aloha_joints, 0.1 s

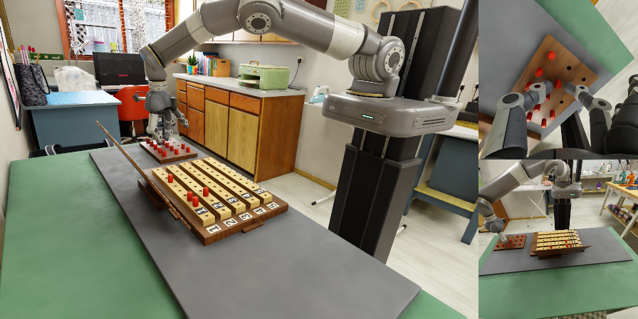R joints 7 72 -57 71 33 78 50, 592 -419 59, -5 -5 -100, -73 -68 7, 21, tips 0 -23 175, 30 124 157, 0 21 178, -30 124 157. Torso joints 844. Camera 817 528 362, -47 -80 -37, -87 49 6
[0.128, 1.252, -0.989, 1.237, 0.584, 1.353, 0.880, 0.14, 0.000, -0.023, 0.175, 0.030, 0.124, 0.157, 0.000, 0.021, 0.178, -0.030, 0.124, 0.157, 0.844]

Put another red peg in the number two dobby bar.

[0.128, 1.255, -0.989, 1.234, 0.585, 1.353, 0.883, 0.11, 0.000, -0.020, 0.175, 0.030, 0.124, 0.157, 0.000, 0.018, 0.178, -0.030, 0.124, 0.158, 0.844]
